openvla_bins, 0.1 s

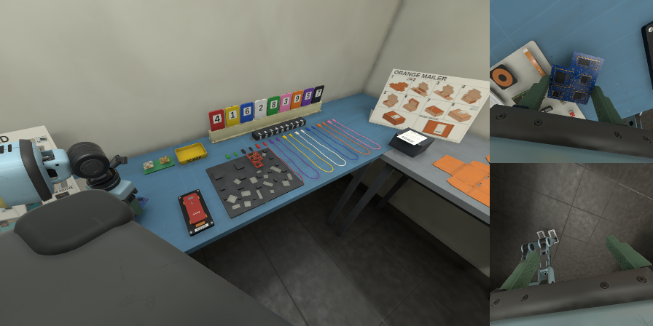R 459 205 131, 0 73 68, 88 32 -35, 110. L -374 145 568, 0 73 69, 97 16 -17, 69. Base. Head 29 43. Camera 1380, 0 -73 -68

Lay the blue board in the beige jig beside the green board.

128 128 128 128 128 128 255 128 128 128 128 128 128 151 125 138 134 128 128
